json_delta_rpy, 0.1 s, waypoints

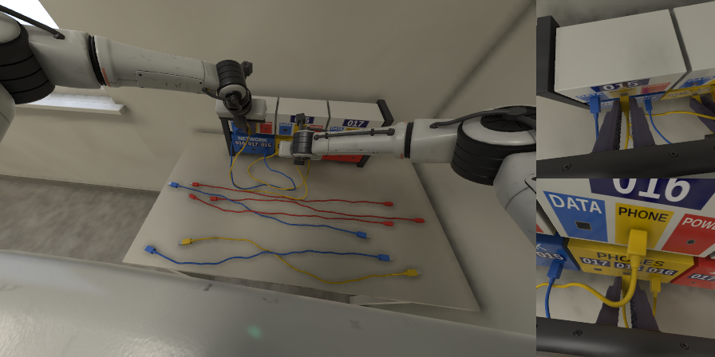R 634 -29 67, 61 2 -79, 2 -100 0, 15. L 630 145 175, 50 1 -87, 2 -100 0, 15. Base. Camera 140 10 579, 58 8 -81, 14 -99 0

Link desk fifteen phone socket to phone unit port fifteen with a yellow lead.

{"right": {"position": {"x": 18.1, "y": -0.4, "z": -0.1}, "rotation": {"roll": 0.1, "pitch": -0.6, "yaw": 0.0}, "grip": 0.07}, "left": {"position": {"x": 15.0, "y": 0.2, "z": 0.9}, "rotation": {"roll": 0.3, "pitch": -0.4, "yaw": 0.5}, "grip": 0.07}, "base": {"forward": 0.1, "left": 0.0, "turn_left": 0.0}}
